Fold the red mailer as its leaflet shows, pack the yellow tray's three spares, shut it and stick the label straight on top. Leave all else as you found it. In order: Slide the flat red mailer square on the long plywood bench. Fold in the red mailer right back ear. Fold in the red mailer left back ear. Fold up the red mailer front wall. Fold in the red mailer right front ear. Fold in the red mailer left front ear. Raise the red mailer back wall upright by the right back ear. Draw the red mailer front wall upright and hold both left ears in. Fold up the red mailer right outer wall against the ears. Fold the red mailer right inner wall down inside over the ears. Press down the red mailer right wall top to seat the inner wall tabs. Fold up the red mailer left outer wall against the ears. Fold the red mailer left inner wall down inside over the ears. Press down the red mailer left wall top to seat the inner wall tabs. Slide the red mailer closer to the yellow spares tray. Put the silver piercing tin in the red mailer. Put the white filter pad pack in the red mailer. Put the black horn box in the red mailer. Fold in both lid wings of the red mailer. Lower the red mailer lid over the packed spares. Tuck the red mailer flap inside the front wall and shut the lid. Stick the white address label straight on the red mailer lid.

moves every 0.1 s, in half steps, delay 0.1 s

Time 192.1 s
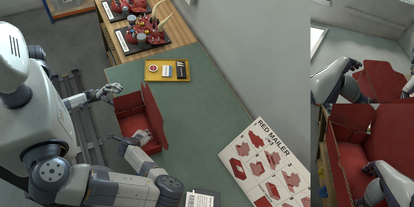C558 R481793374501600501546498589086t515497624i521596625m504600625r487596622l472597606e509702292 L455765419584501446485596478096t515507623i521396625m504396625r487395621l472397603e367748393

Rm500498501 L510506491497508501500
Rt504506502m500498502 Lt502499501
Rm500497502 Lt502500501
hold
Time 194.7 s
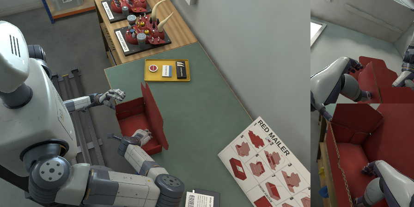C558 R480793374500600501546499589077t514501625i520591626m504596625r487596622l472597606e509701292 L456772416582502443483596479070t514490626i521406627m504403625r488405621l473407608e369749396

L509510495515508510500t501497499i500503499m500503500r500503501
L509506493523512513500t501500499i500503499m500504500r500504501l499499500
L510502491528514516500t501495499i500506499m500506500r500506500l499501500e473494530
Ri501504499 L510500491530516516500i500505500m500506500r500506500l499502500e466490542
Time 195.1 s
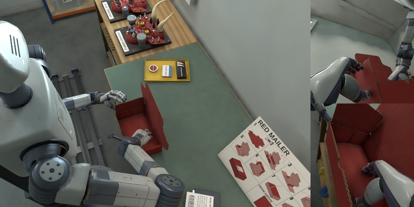C558 R480793374500600501546499589077t514501625i520592626m504596625r487596622l472597606e509701293 L456774415577515438475596492062t515486624i521410626m504407625r488409622l473410609e366749400

L510498491531518515500t501494500i500507500m500507500e466488551
L511498489532518513500t501497500i500506500m500506500e477488547
Rm500501501 L511498489532520513500t500502500
L509500489532520513500t500505500
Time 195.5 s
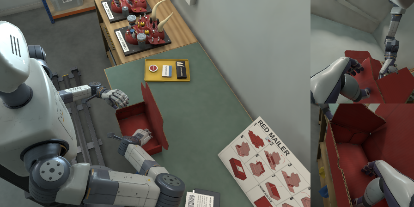C558 R481793374500600500546500589080t514500625i521595625m504595624r487596622l472597606e509701293 L458774413567536435466592517051t515481624i520415626m505415625r488414622l472412609e361746410

L509500489532520513500t500506500i501502500
L507502488529520514500t500508500i501500500m499499500
L508502490531522515500i502499500
L508502490531522515500
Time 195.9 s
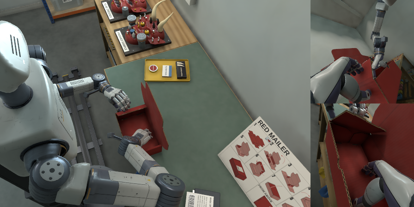C558 R481793374500600500546500589080t514500625i521595625m504595624r487596622l472597606e509701293 L458775411553556436462583541058t515489624i520415625m504416625r488414622l472412609e360744418

L509502489531520515500m500499500
L507504488531520515500
L506504490531520515500
L506504490531520515500i501501500
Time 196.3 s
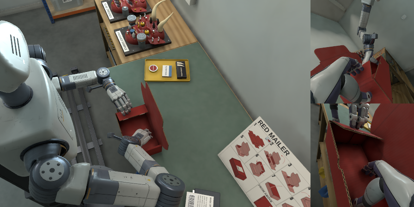C558 R481793374500600500546500589080t514500625i521595625m504595624r487596622l472597606e509701293 L459776409537574444462567563062t515491624i521414625m504415625r488414622l472412609e362742427

L506506490530518516500i500502500
L506508491529516518500m501501500l500501500
L505510493530514521500
L505510493530512523500r500501500
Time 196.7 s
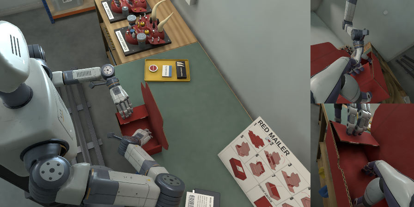C558 R481793374500600500546500589080t514500625i521595625m504595624r487596622l472597606e509701293 L459778408521588458464547581061t515491624i522415625m504414625r488414622l472413609e366740435

L507508494529508525500m500502500
L509510495526504528500t500497500i499501500m500501500r500501500l500501500
L510514497521502532500t500492500i499504500m500502500
L508518501516502535500t500491500r500505500l500505500
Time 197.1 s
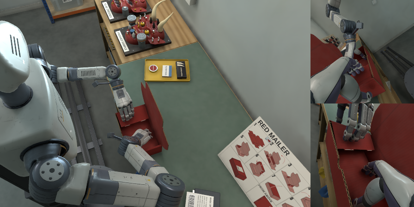C558 R481793374500600500546500589080t514500625i521595625m504595624r487596622l472597606e509701293 L459780407502597475462524589059t515490624i521416625m504415625r488415622l472414609e373739441

L507520505512504535500t500494500i500503500
L506520507509504532500
L504520506508504527500t500495500i500504500m500504500r500501500
L502516505507502520500m500504500
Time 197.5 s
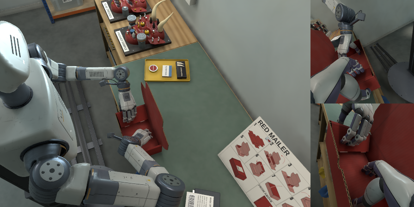C558 R481793374500600500546500589080t514500625i521595625m504595624r487596622l472597606e509701293 L459783409479596484461507592049t515483624i521420625m504417625r488418622l472418609e384739443

L501510503t500504500i500501500r500503500
L501504503500500504500
Lm500502500
Lr499503500
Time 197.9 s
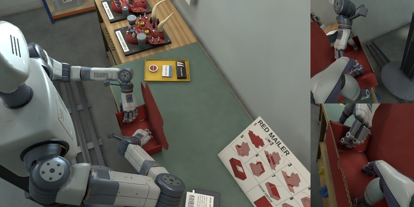C558 R481793374500600500546500589080t514500625i521595625m504595624r487596622l472597606e509701293 L459785409473595486461503592048t515484624i521422625m504420625r488419622l472419609e386739443

L502504501t499500500m500501500r500501500l500504500
L501508503501500496500t500492500i500504500m500502500r500501500l500506500
L502512505503500493500m500501500
L503516508502500490500t501493499i500504499m500502500
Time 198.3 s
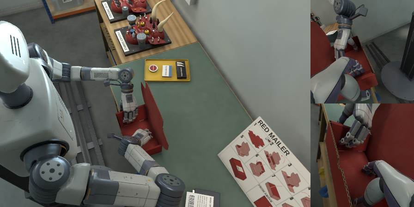C558 R481793374500600500546500589080t514500625i521595625m504595624r487596622l472597606e509701293 L459785409474596486461503592044t515482624i521423626m504421625r488419622l472423609e385739443

L504518510502498490500t500495499i500504499m500503500l500503500
L504518510501498492500i500504500m500504500r500501500l500503500
L503516508501498492500t500498500i500504500l500501500
L504516506502500490500t500497500i500505500m500503500r500501500l500501500
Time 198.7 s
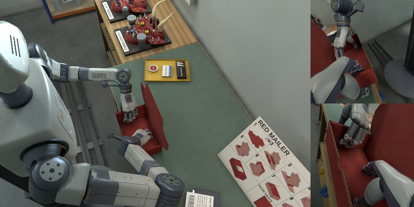C558 R481793374500600500546500589080t514500625i521595625m504595625r487596622l472597606e509701293 L460788411481597487461505592035t515475623i521426625m504424625r488420622l472426609e382739443

L503516508502500490500t500495499i500505499m500503499r500501500l500501500
L503512508t500494499i500506499m500504499r500501500
Lt500494499i500507499r500502500
Lt500495499i499508499m500504500
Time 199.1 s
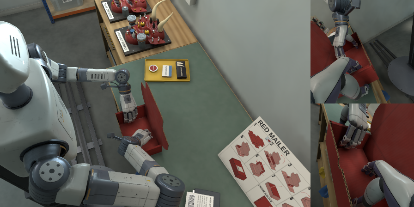C558 R481793374500600500546500589079t514501625i521595625m504596625r487596622l472597606e509701293 L460790411486598487461507592029t515470623i521427625m504425625r488421622l473426609e381739443

Lt501496499r500502500
Lt501496499i499509499m500505500r500502500l500501500
Lt501495499i500510498m500506499r500502500
Lt500494499i500511498r500503500l500502500
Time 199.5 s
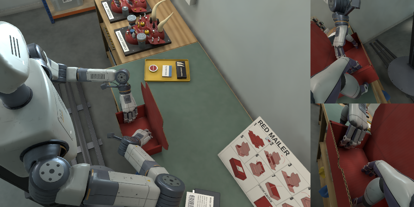C558 R481793374500600500546500589079t514501625i521595625m504596625r487596622l472597606e509701293 L460790411487598487461507592025t516466622i521428625m505425625r488423622l473426609e380739442

Lt500493498i499511498
Lt501492498i499511498m500506499r500503499
Lt501491497i499512498
hold
Lt501489496i499513497m499506498r500502500
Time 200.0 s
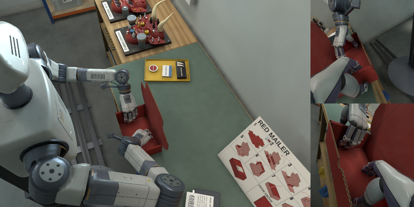C558 R481793374500600500546500589079t514501625i521595625m504596625r487596622l472597606e509701293 L460790411487598487461507592022t516465622i521429625m504427625r488426622l473428609e381739443

Lt501488496l500501500
Lt501487495m500507498
Li499514497r500503500
Lt502485494i499515496
Ll500502500
Lt502484493i499516496m500508498r500504499
Lt502483493
Lt502482492i499517495
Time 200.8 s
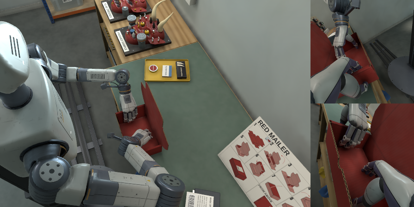C558 R481793374500600500546500589079t514501625i521595625m504596625r487596622l472597606e509701293 L460790411487598487462507592021t516465622i521429625m504427625r487426621l473428609e381739443

Lt502485494i500514497m500507499r500503500
L501508507502498501500t501494498i500505499m500502499r500501500l500501500
L502510505t500503502i500501500m499500500
Lt501487496i499511498m500505499r500503499
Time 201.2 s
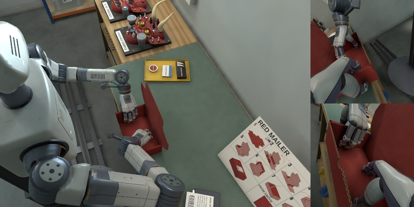C558 R481793374500600500546500589079t514501625i521595625m504596625r487596622l472597606e509701293 L460790411487598487461507592023t516466622i521428625m504427625r487426622l473428609e380739442

Lt503471487i499520494m500510497r500505499l500502500
Lt504465481i499524493m500512497r500506499
Ll500503500
Li499523493m500512497
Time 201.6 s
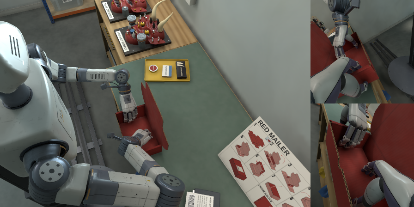C558 R481793374500600500546500589079t514501625i521595625m504595625r487596622l472597606e509701293 L460791412487598487461507592017t516463622i521432625m504430624r487428621l473429609e380739442

L503508503t505467482i499522493r501505499l500503500
Lt504468482m500509498
Lt504468482i498520493m500508498r500504500l500502500
hold
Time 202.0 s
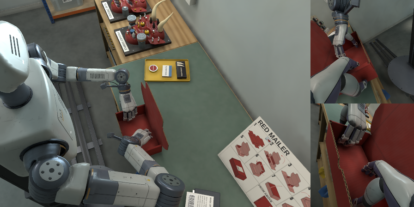C558 R481793374500600500546500589080t514500625i521595625m504595624r487596622l472597606e509701293 L460791413487598488461506592004t516456620i521439623m504437623r488433620l473432609e380739443

Lt504471484i499517494m500506499r500503500l500502500
Lr500503500
Lt504471483r500503499l500502500
Lr500503499
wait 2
Lt502483492i499510497m500503499r500502500
Lt500498499i500501500m500501500r500501500
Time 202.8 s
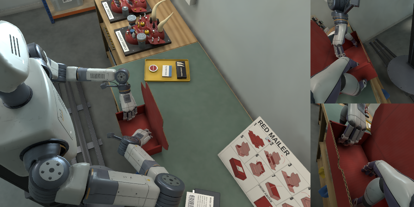C558 R481793374500600500546500589080t514500625i521595625m504595624r487596622l472597606e509701293 L460791413486598488461506592004t516456621i521439624m504437624r488436621l473434609e380739443

Lt500502500i500498500m500498500r500498500l500498500
Lt500502500i500497500m500497500r500496500l500496500
Ll500498500
Li500499500m500499500r500501500l500499500
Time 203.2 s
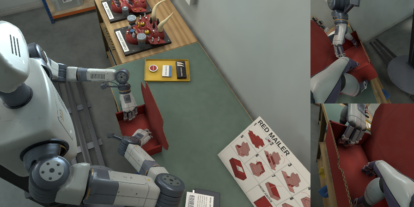C558 R481793374500600500546500589080t514500625i521595625m504595624r487596622l472597606e509701293 L460791412486598488461506592010t516461621i521436624m504435624r488433621l473432609e380739443

L501498496498500506500i500503500m500502500
L500494496494500515500t500498499i500503500
L497490497490500524500m500502500
L497488497489500528500t501496499
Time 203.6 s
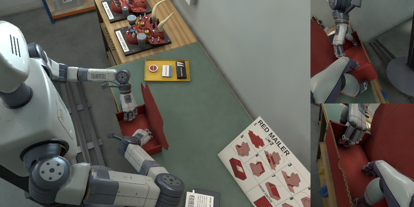C558 R481793374500600500546500589080t514500625i521595625m504595624r487596622l472597606e509701293 L459791412480597485460506592010t515462622i521438624m504436624r488435621l473432609e383739443

L497488497491500529500t501496498
L497490497491500527500t501495498
L497494497490500524500
L499506497493500519500
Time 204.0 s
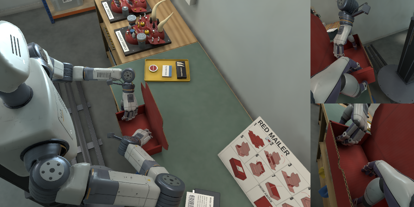C558 R481793374500600500546500589080t514500625i521595625m504595624r487596622l472597606e509701293 L457788411462590479459504591009t515462621i521439624m504437624r488435621l473432609e390739443

L500514500495500513500t502495498
L498522499497500514500t502494498
L497530501497500514500t503493498
L497534501
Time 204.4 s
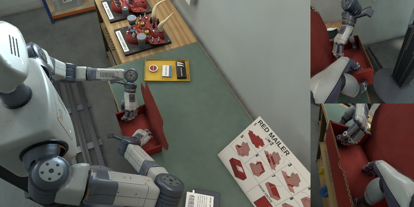C558 R480793374500600500546500589079t513501625i521595625m504596625r487596622l472597606e509701293 L457788411457587476460505591009t515462621i521439624m504437624r488435621l473432609e392739443

L496538500t502493497
Lt502492497
L494534500
Lt500491497
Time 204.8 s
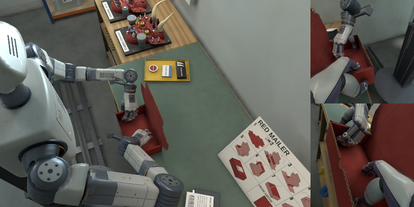C558 R480793374500600500546500589079t513502625i521595625m504596625r487596622l472597606e509701293 L458789411460589477460506592009t518462621i521439624m504437624r488435621l473432609e391739443

Lt500490496
L494530500t499497498i500495500m500496500r500496500l500496500
L494514498498498514500t498516502i500482501m500483501r500487501l500484500
L499490497501498507500t497528503i500477501m500481501r500480501l501482501
L509452504501498503500t498531503i500482501m500483501r500483501
